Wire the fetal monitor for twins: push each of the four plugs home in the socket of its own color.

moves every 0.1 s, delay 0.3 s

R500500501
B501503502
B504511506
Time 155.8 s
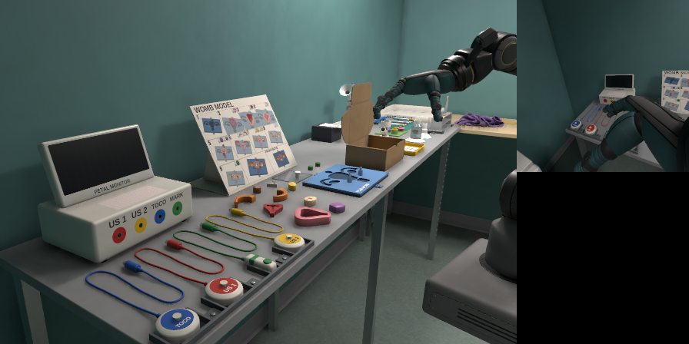C516 R562526421457562434415497553081t513490603i518589604m503590605e675525466

B508523513
B512535520
B516545526
B519553530
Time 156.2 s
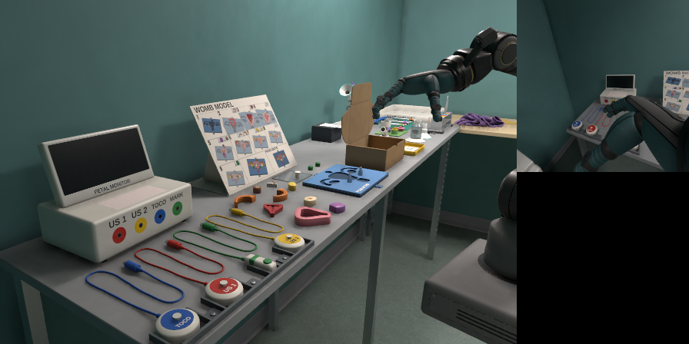C516 R560526419458562434415497552081t513490603i518589604m503590605e673525465

B521560534
B522565536
B522567538
B522567538
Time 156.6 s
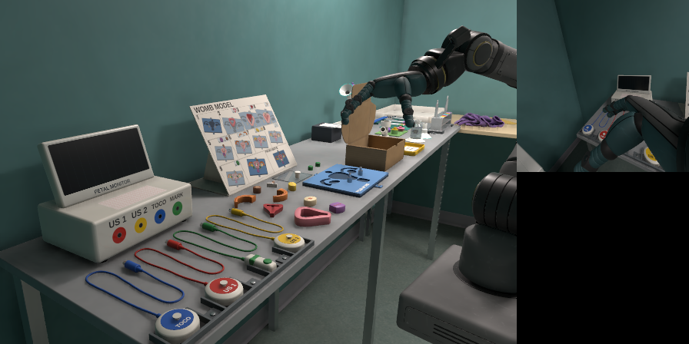C516 R542526405463562431411497545081t513490603i518589604m503590605e654525460

B521564537
B520560533
B518553530
B516544525
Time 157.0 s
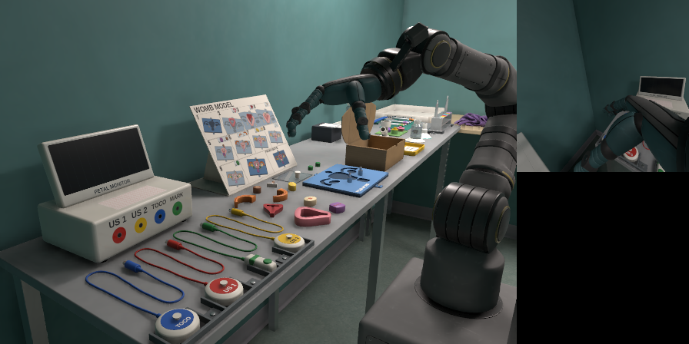C516 R519526382470562427407497536081t513490603i518589604m503590605e625525449

B512533519
B508522512
B504510506
hold
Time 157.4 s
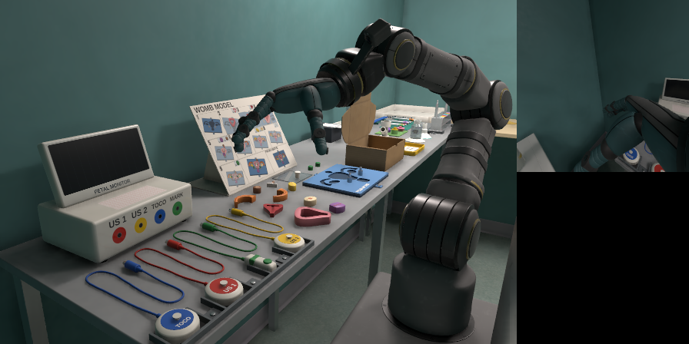C516 R503526363476562425404497528081t513490603i518589604m503590605e602525438

hold
hold
hold
hold
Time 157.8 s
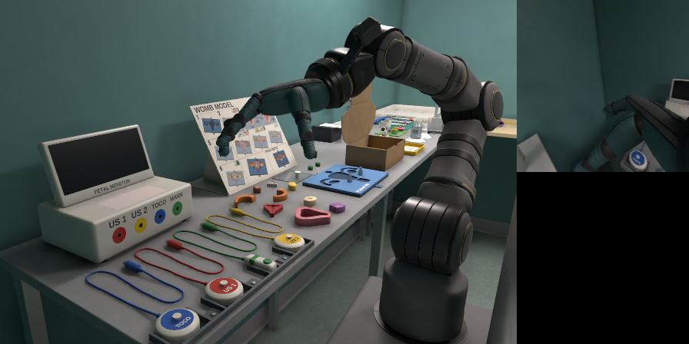C516 R501526360478562425404497527081t513490603i518589604m503590605e596525434

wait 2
Ri499500500m500496500
Ri498500500m500476497
Ri496500500m501455480
Ri496500500m501455466
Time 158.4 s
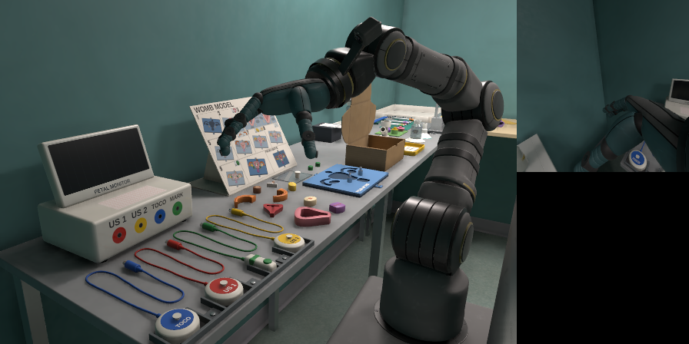C516 R501526360477562425404497527081t513490603i518589604m503589605e596525434

Rm501473462
Rm501490477
Rm501498490
Rm500500497
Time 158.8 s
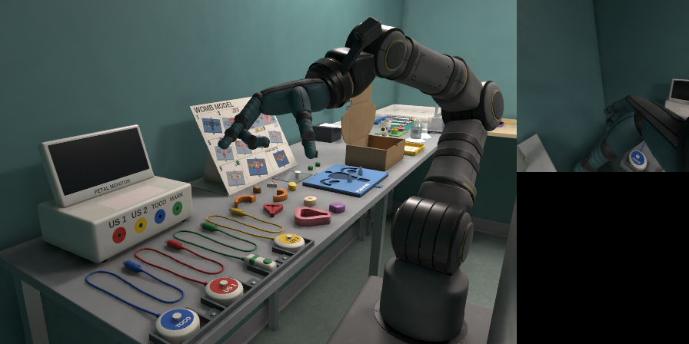C516 R501526360477562425404497527063t513490603i514589604m504541580e596525434

R499500501m500500498
R495503504500503499500
R490507508500506499500
R483514514501511498500
R476519519501515497500
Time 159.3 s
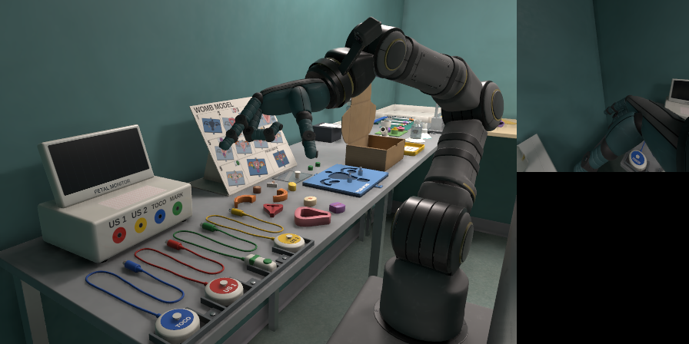C516 R501526360477562425404497527060t513489603i513588604m505537563e596525434

R473522522501519495500
R473522523501521495500
R474522524501521495500e501483468
R474523525502521495500t500502501i500498501e497483468
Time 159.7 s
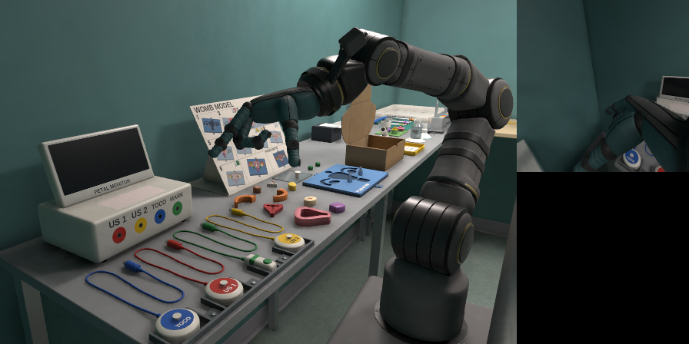C516 R496530364471563428407499537060t513489603i513588604m505536562e598523430

R474524526502522495500t500507501i500492501e493483467
R474524526502522495500t500512501i500488501
R476524526501522496500t500512501i500488500
R477524526501521496500i500489500
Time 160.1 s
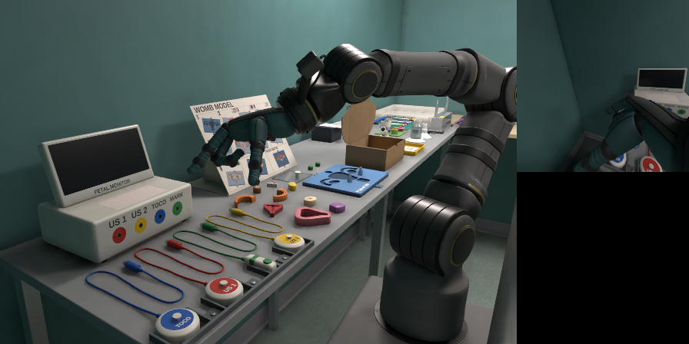C516 R486538372458566438420504559060t513490603i513587604m505536562e599517419

R478524526501522495500t500506499i500489500
R479523526502522495500t500503498i500489500
R480523526502522495500t500507499i500489500
R481523526502521496500t500510500i500495500
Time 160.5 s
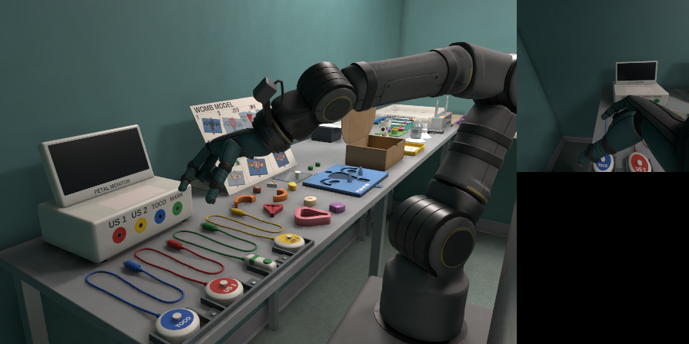C516 R477547382447570452439507579039t513503606i513572605m505536562e595511407

R482523526501521496500t500511500i500496500
R483523526501521495500t500504500
R484523525501522495500t500502500i500493499m500500499
R485523524502522495500i500499500m500501500
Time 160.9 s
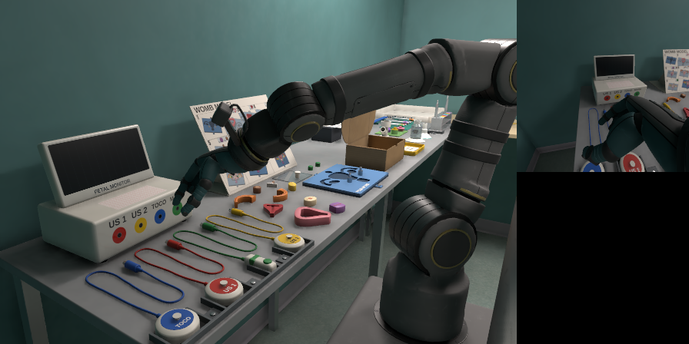C516 R469556391441574469462508592025t513510605i513560606m505536562e585507398

R486523523502522496500t500505500m500500501
R486522523502521495500t500503500i500499500m500500501
R487522523501521495500t500508498i500494498m500500499
R488522522501521495500t500502500i500501500m500500499
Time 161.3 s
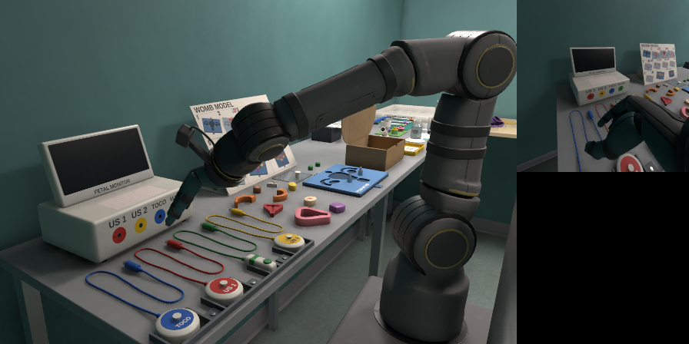C516 R464564401439578486488509599018t513515605i513556605m505537562e571504395

R489522521501522496500
R489521520502522496500i499504501m500500501
R490521520502521495500
R490521519501521495500
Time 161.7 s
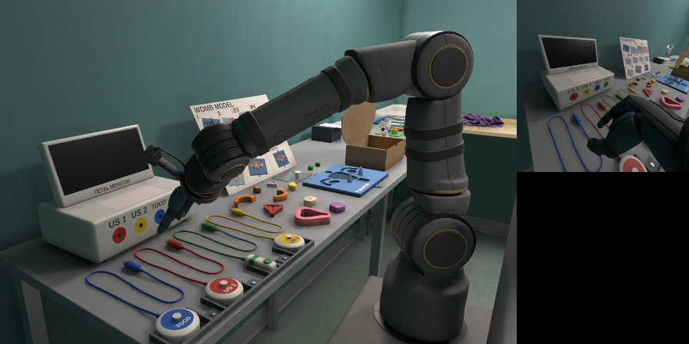C516 R459572409443582503515507599011t513521604i513554605m505537562e556505395

R488522519501520495500
R484524519501519496500e458523497
R476528521501514497500
R470530521501508499500
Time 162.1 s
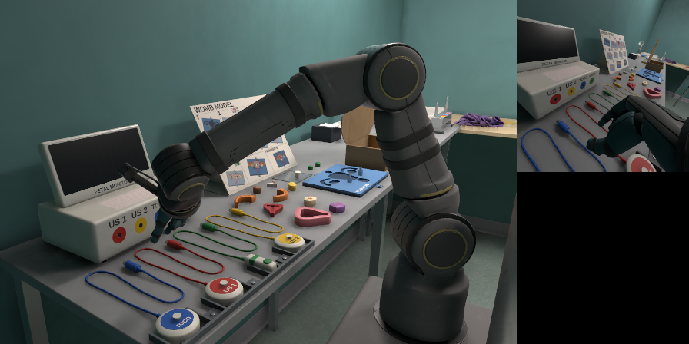C516 R456580416451585519541503591015t513520605i513558606m505537563e541510395

R472526518500503500500
R479518514500501500500
R488509508
R495504504
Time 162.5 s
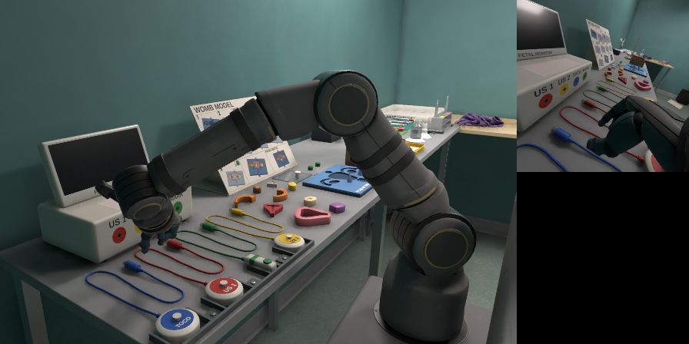C516 R448590423459587529557500582015t513520605i513558606m505537563e526519394

hold
R500500501
hold
hold
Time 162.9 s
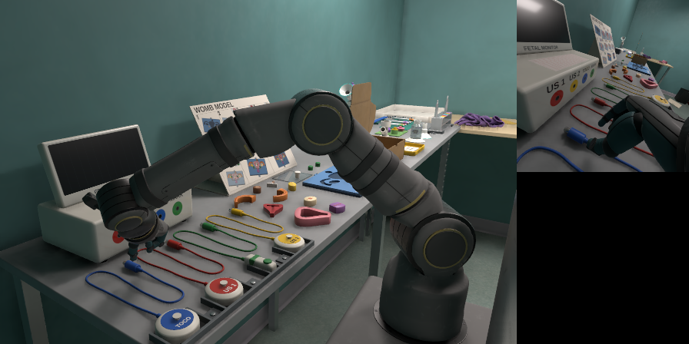C516 R442595427460587529558500581015t513520605i513558606m505537563e520525395

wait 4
R501499502
hold
hold
hold
R497507503
R494514506
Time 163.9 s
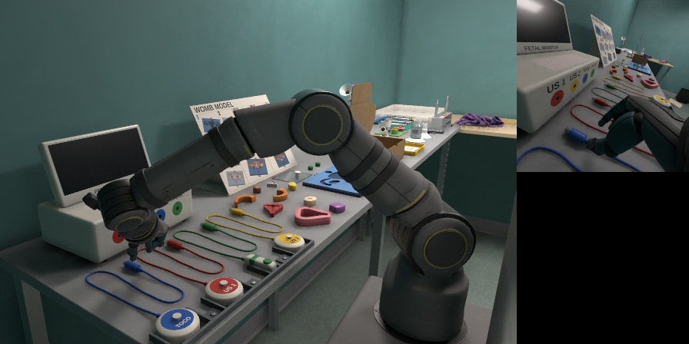C516 R442595427459587529558500581015t513520605i513558606m505537563e520524395

R490520509
R490520509
R491518508
R493515506
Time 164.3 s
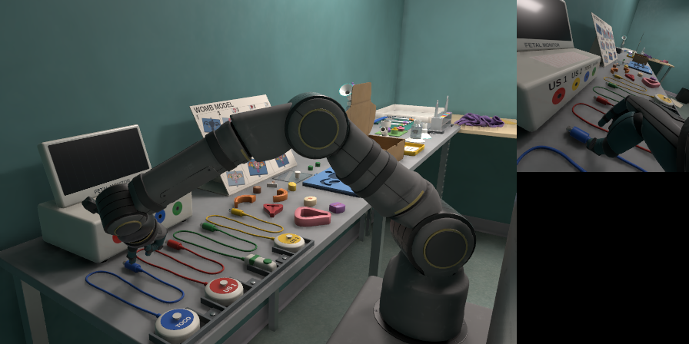C516 R441598428460587529558500581015t513520605i513558606m505537563e519526395

R496509504
hold
hold
Rt500504500i500496500
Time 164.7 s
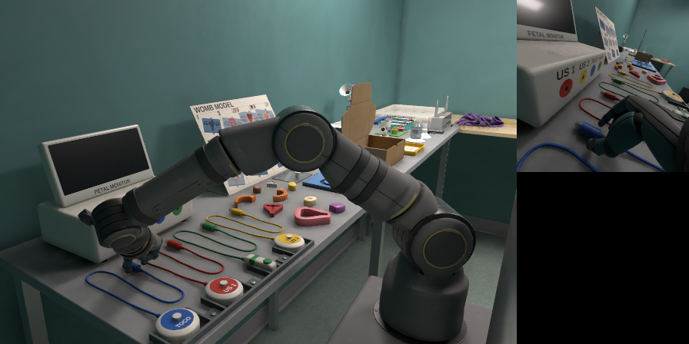C516 R438604431460587529558500581015t513520605i513558606m505537563e515531396

R500500501t500507500i501494500
Ri501494500
Rt500506500i501494500
Rt499503500
Rt499505498i500495498m500500499
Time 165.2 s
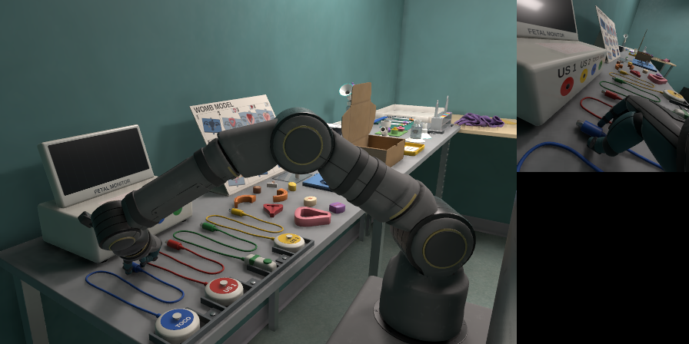C516 R437605431459587529558500581010t513523605i513555606m505537563e514532396

Rt500509497i501491497m500500497
Ri501491497
Rt500506498i501495498m500500497
Rm500500497
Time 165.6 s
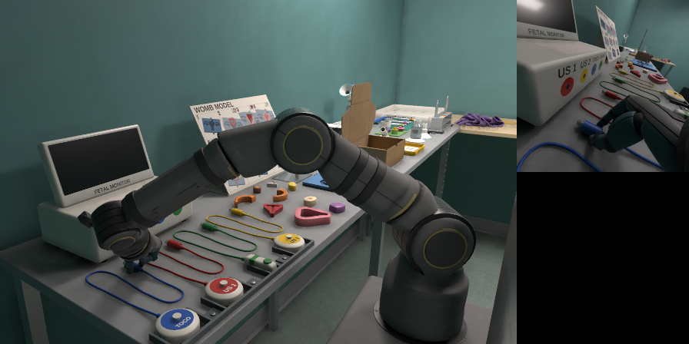C516 R437605431459587529558500581006t513526605i513552606m505537563e514532396

hold
Rt500505499m500500497
hold
hold
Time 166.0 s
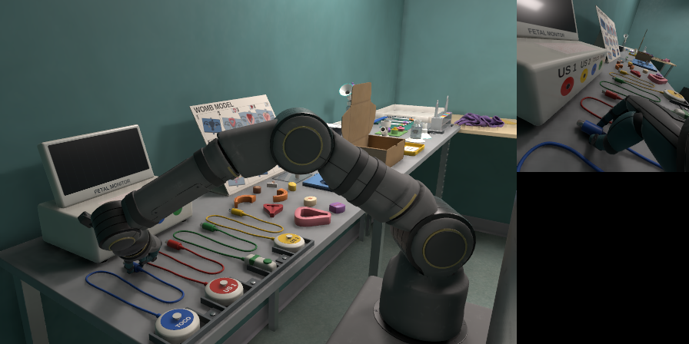C516 R437605431459587529558500581005t513526604i513551605m505537559e514532396

R501491501
R502482503
R507474513
R514474525500499500500
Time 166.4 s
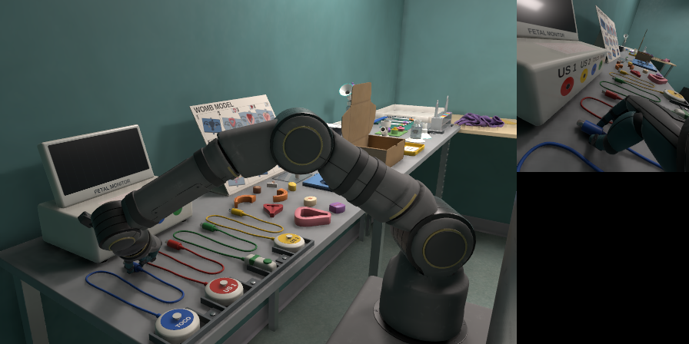C516 R437605431459587529558500581006t513526604i513551605m505537556e514532396

R522481540
R527489550
R531495556500499500500
R530497556
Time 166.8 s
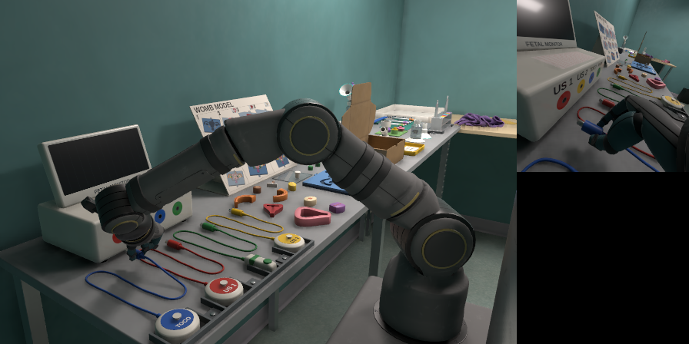C516 R439598434459587529558500582006t513526605i513551605m505537556e517527398

R524497551500499500500
R514498544
R502499532
R494499522
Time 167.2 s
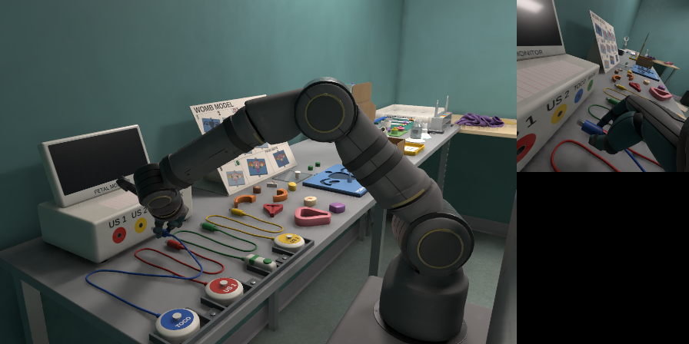C516 R449595453459587528557500582006t513526605i513551605m505537556e525520403

R493500511e495506509
R495499505
R498499502
hold
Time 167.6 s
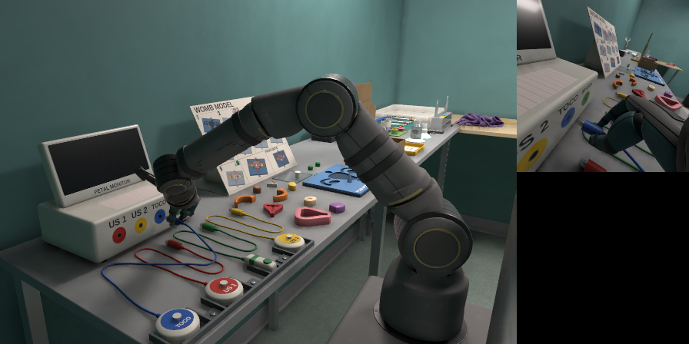C516 R452594465459587528556500583006t513526605i513551605m505537556e525521407

hold
hold
R497501501
R494501502
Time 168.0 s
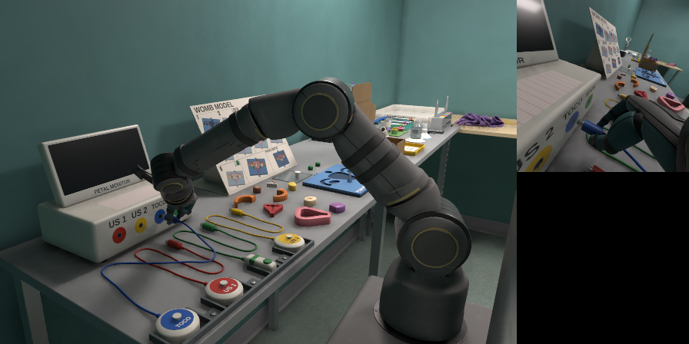C516 R451594467459587528556500583006t513526605i513551605m505537556e525522409

R493501504
R494500504
R496500503
R498499502
Rt502506498
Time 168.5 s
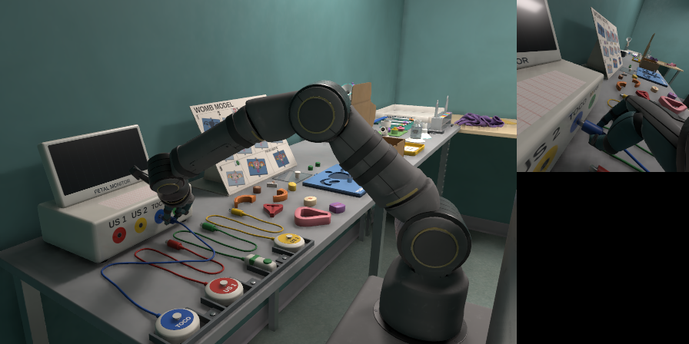C516 R449595467459587528556500583006t513526605i513551605m505537556e523523409

hold
Rt502508498i500493498m500500499
Rt502509498i501492498m500501498
Rt502510497i501491497
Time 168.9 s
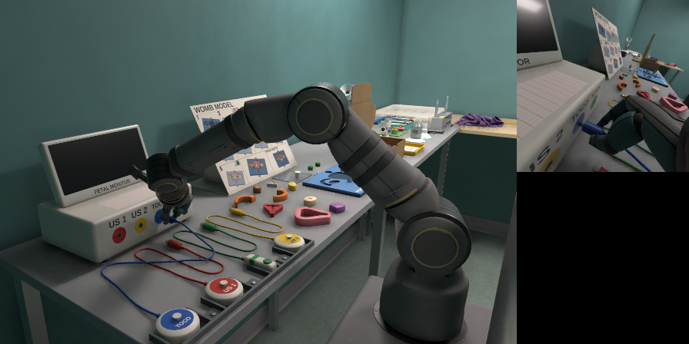C516 R448594468459587528556500583005t513526604i513551605m505537556e523524409

R499500501t503514496i502487496
Rt504524490i505477490
R497501501t506533483i507469482
R497501502i507469482m500500499
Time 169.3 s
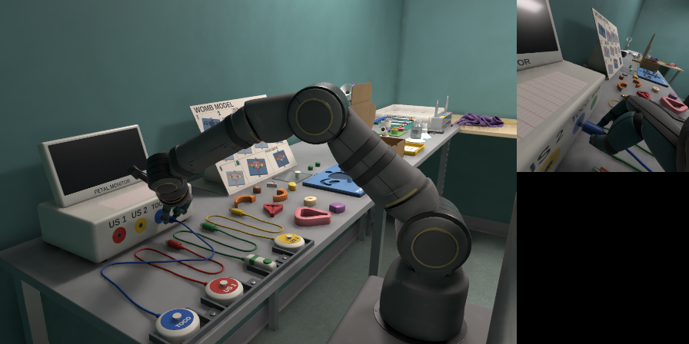C516 R448594468459587528556500583005t513527604i513551605m505538554e523524409

R496501502i507468482
R495500503t505532483
R495501503
hold
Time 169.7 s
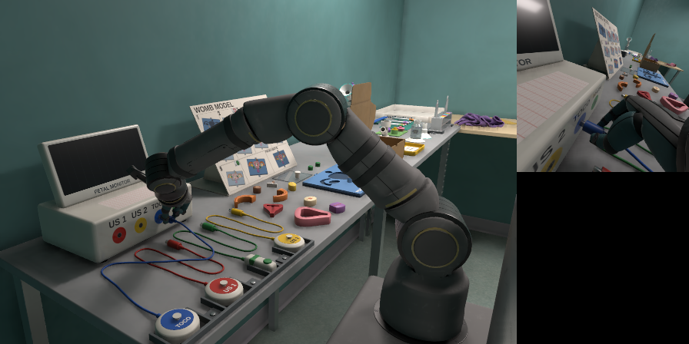C516 R447595468459587528556500583003t513528604i513551605m505538554e522524410

hold
hold
R496500502
R495500503
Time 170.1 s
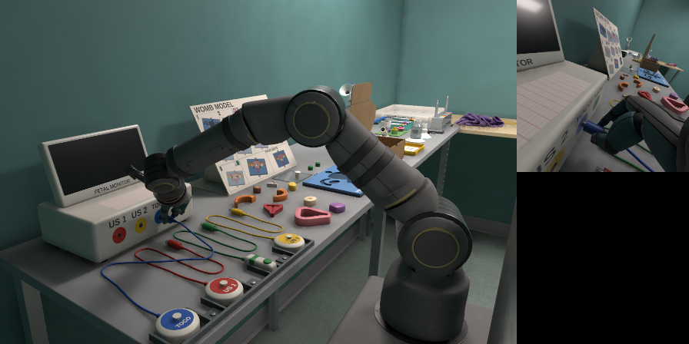C516 R447595468459587528556500583003t512529604i513551605m505538553e521525410

R493500503
R493500503
R492501503t508530484i508467480
R492501504
R492501503
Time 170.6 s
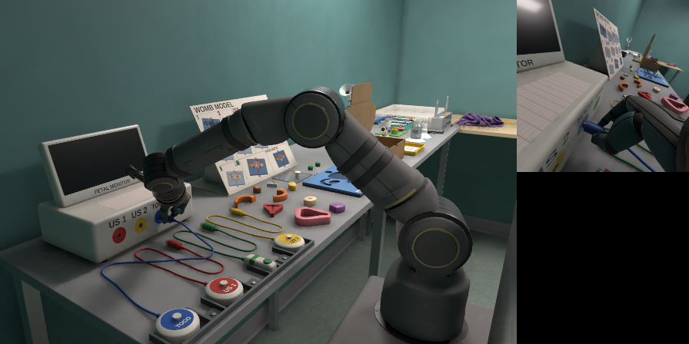C516 R446594469459587528557500582003t511529603i513552605m505538553e521525410

R494501502i507467481
R494501502
hold
hold
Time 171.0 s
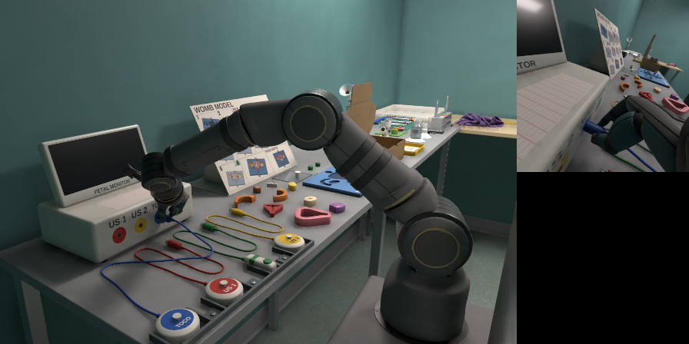C516 R445594469459587528557500582003t511529603i513551605m505538553e520526410

R496501501t508528486i507469483
R498501500t508527487i506471484
R500501499t508526488i506472486
R502501499t507525488
Rt507524489i506473487
R501500499t506524489
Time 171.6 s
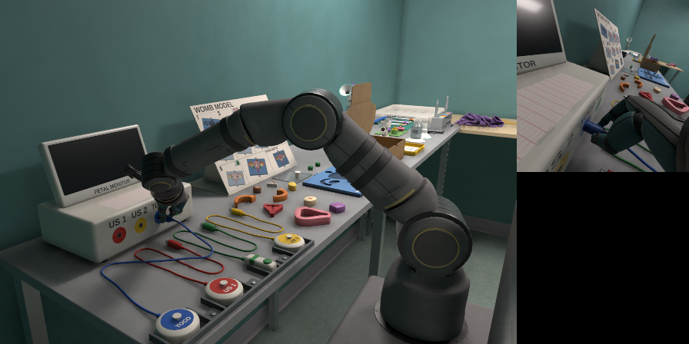C516 R445594469459587528557500582003t512529603i513552605m505538553e520526410

Ri505474487
hold
Rt504523490
Rt503518493i503480491
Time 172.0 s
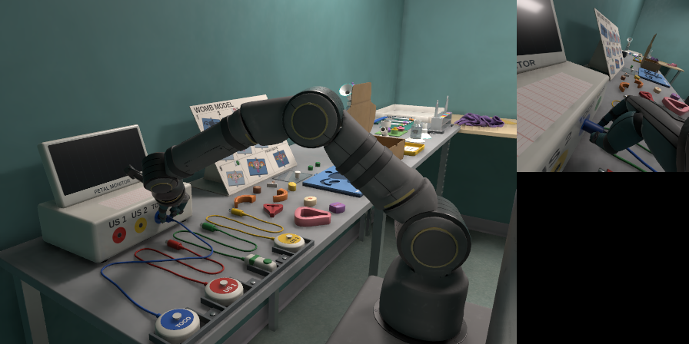C516 R446595469459587528556500583003t514529604i513552605m505538553e521525410

Rt501506498i501493498
R499500501t500499500i499501500
R498499501
R500498500t500498500i499501500
R506495497t500498500i499501500
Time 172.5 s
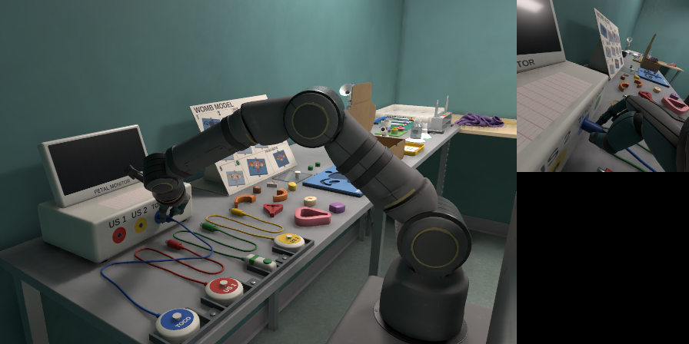C516 R446595468459587528556500583005t515528604i516553606m505538553e521525410

R512491492t500494500i499504499m500500501
R521490483500501500500t499495500i499505499m500499504
R526492475i499503499m500500505
R528500466500502500500m500500505
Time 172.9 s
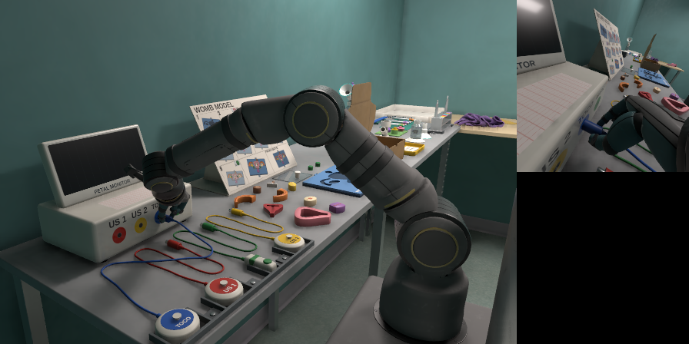C516 R446594468459587528556500583008t514526604i513555606m505538553e522525410

R527507463i500499500m500500505
R521511467t499499501m500500502
R515509477499501499500m500500502
R507505488
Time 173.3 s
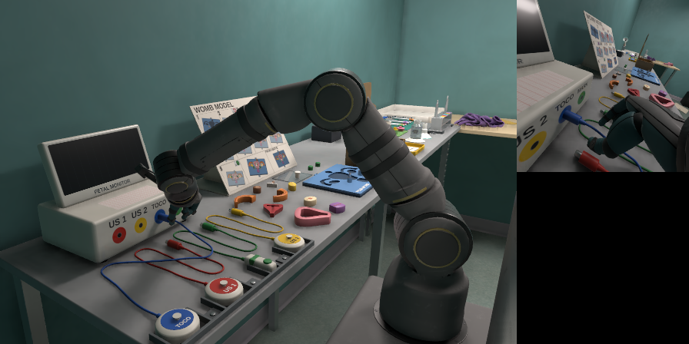C516 R455592458459586529557500582014t513522604i512559605m505537559e528518405

R503502496
R501500499500501500500m500500501
hold
R500500501
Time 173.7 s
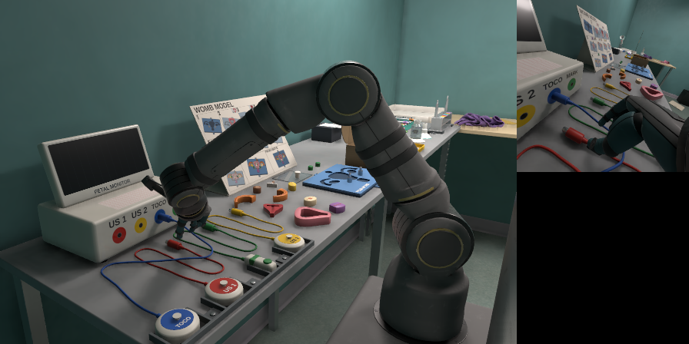C516 R460595450459587529558500581015t512520605i513558605m506537561e532515402

R499501502
R495506504
R491513506
R487519509
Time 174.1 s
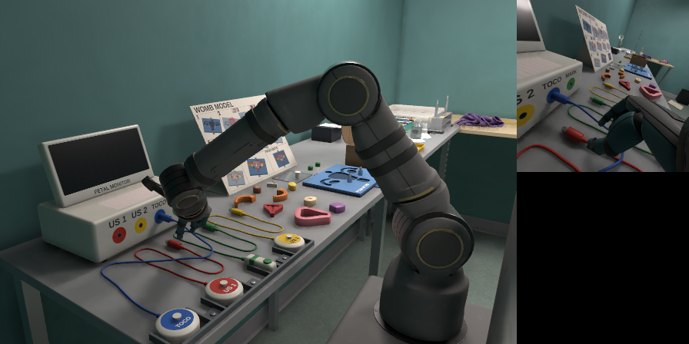C516 R460595450459587529559500581014t512520605i513558605m506537562e532515402

R486521510
R489519509
R492516507
R496510504
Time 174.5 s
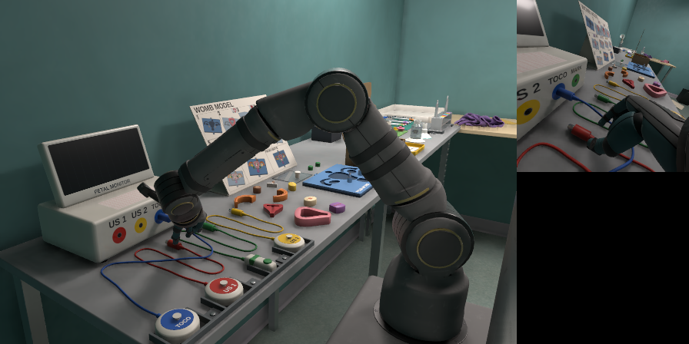C516 R457600452460587529559500581014t512520605i513558605m506537562e528518403

hold
hold
Rt500504500i500499501
Rt500506500i500497501
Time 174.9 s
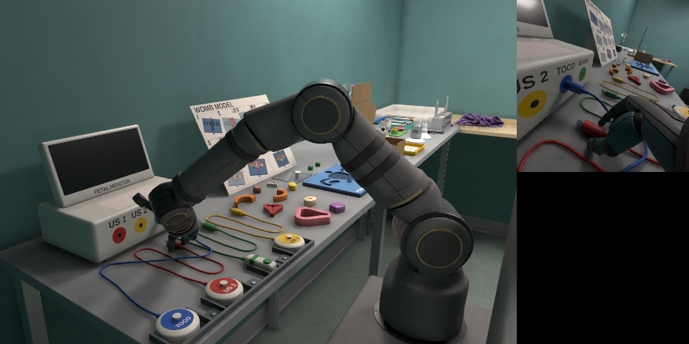C516 R454605454460587530559500581014t513521605i513558605m506537562e523522404

Ri500495500
Rt499506500i500493500
Rt499506500i500493500
Rt499506500
Rt500507498i501493498
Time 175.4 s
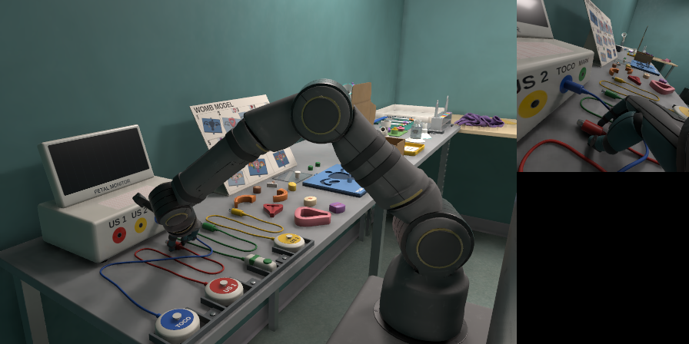C516 R454605454459587529559500581009t513525605i513556606m506537562e523522404

Rt500513496i502487496m500500498
R500501501t501517494i503483494m500500497
hold
Rm500500497
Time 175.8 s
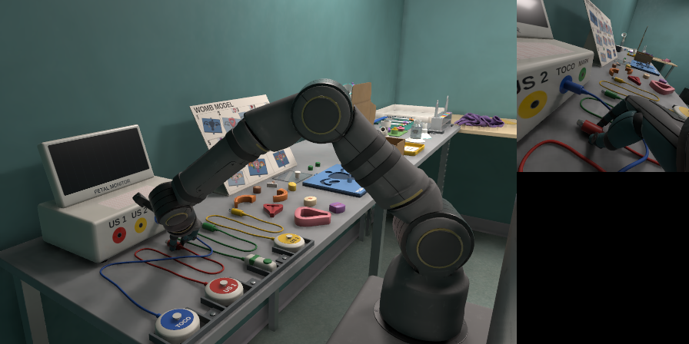C516 R454605454459586530559500581005t513527606i513553606m506537562e523522404

hold
hold
R500493501m500500497
R500484500500499500500
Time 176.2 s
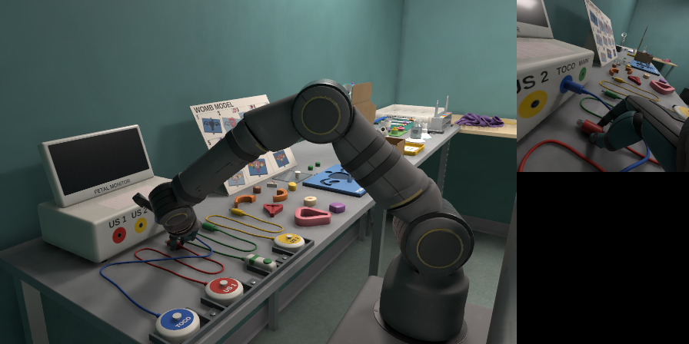C516 R454605454459587530559500581004t514528605i513552606m506537558e523522404

R498469498t500514495i502485495
R495462494t500511497i502489497m500500498
R485464483500499500500t500509498i502490498
R475475471m499500500
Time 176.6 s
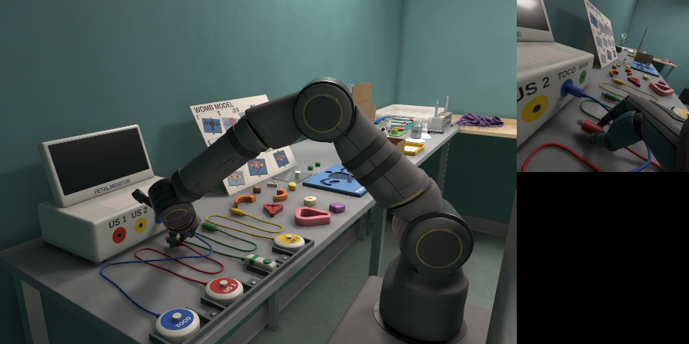C516 R454602454459587529558500581004t513528605i513552606m506537555e524521404

R468489461500498500500i501490497m500500501
R465500461t501510497
R470509475
R475515491
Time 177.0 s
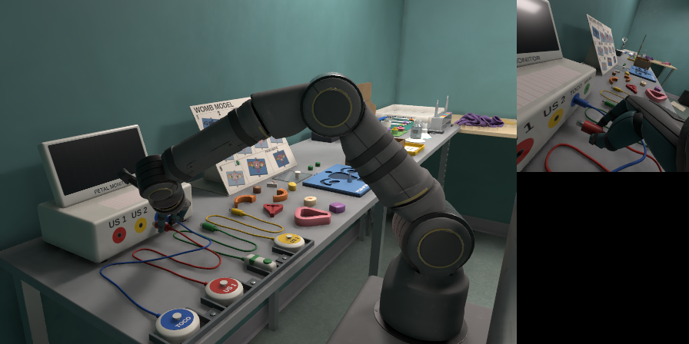C516 R448590447459587529557500582005t513527605i514552607m505537554e526519402

R482513504
R486507508
R491501507
R495500505
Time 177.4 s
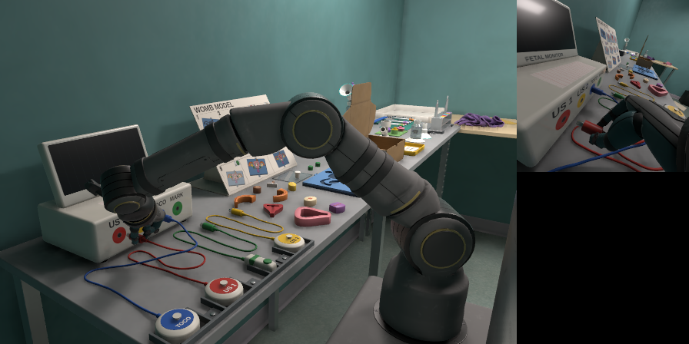C516 R437593439459587529557500582005t513528605i513552606m506537555e518526399

R498499503
hold
hold
hold
